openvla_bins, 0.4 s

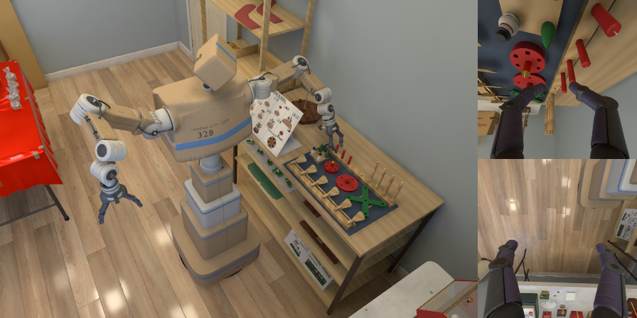R -442 201 1287, -2 69 72, 85 -36 37, 126, tips 0 -74 146, 0 74 147. L 547 -65 1885, 39 85 36, 67 -53 52, 38, tips 0 27 146, 0 -27 147. Base. Camera 1417, 2 -70 -72

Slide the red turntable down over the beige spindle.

128 128 128 128 128 128 255 128 128 128 128 128 128 143 196 91 129 188 194 77 128 128 128 128 128 128 128 128 128
